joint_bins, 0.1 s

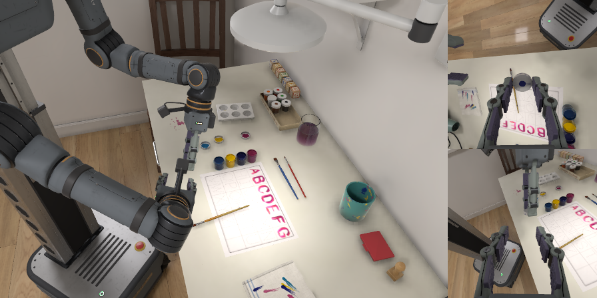R joints 39 -9 33 46 -102 78, 464 42 200, -48 72 -49, 88 41 -25, 50. L joints -1 6 98 32 -95 44, 425 148 159, 2 -44 -90, -65 68 -34, 35. Torso joints 868. Camera 813 -366 838, -34 62 -71, 88 48 0

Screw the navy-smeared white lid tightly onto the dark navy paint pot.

130 128 124 127 128 126 120 134 134 119 125 131 138 47 128
